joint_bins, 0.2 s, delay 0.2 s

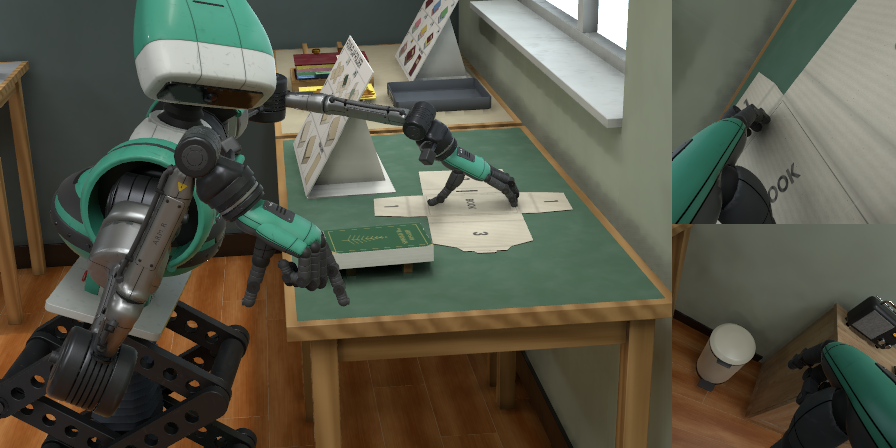R joints 5 59 72 125 83 -115 6, 341 -471 204, 0 0 -100, 100 0 0, 72, tips 15 -12 123, 15 105 124, 6 44 75, -9 40 67, -21 39 59. L joints 101 80 -90 99 63 -52 22, 600 450 -4, 2 21 -98, -100 5 -1, 96, tips 14 37 106, 21 -130 106, 3 -130 108, -13 -131 105, -30 -124 85. Torso joints 115. Base. Camera 500 -1733 760, -8 94 -34, 100 7 -4

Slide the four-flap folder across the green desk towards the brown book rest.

128 128 128 128 128 128 128 191 128 128 128 128 128 128 128 128 128 128 128 128 128 128 128 127 127 128 134 121 124 138 255 128 128 128 128 128 128 128 128 128 128 128 128 128 128 128 128 128 128 128
